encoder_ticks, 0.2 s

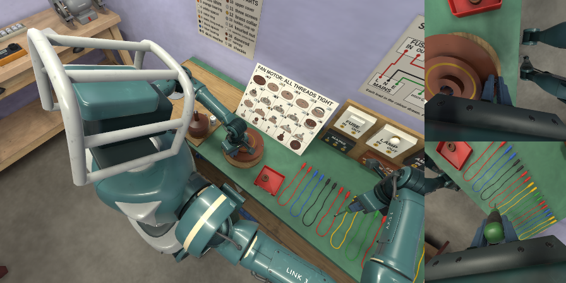R joints 118 83 -111 92 -86 97 -54, 401 -508 272, 0 0 -100, 89 -46 0, 29. L joints 82 7 -104 96 -100 76 -15, 365 -46 90, -1 0 -100, -96 28 1, 8. Torso joints 448. Base. Camera -10 -288 928, 36 37 -85, 67 -74 -3
3388,2989,789,3095,1066,3151,1433,29,2978,2124,864,3145,913,2913,1882,8,448,0,0,2048

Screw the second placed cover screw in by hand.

3387,2989,789,3094,1067,3151,1434,0,2994,2122,850,3147,921,2901,1569,5,448,0,0,2048
